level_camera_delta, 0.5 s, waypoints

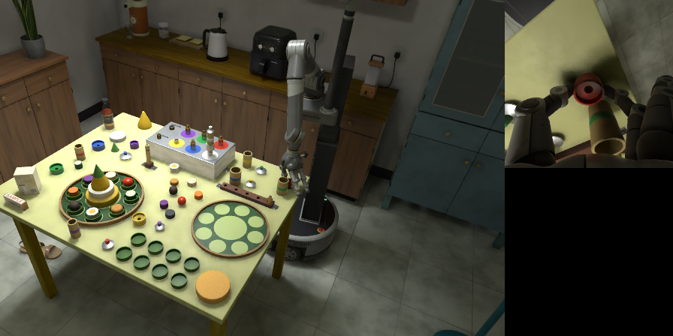R 291 1254 1563, 3 100 -6, 50 -6 -86, 50, tips 0 -38 176, 30 119 162, 0 36 178, -30 121 160. Base. Camera 2133, 5 60 80, 100 -8 0

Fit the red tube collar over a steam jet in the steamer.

R492452504500500500484t500509498i500490508m500487497r500485511 B500500500
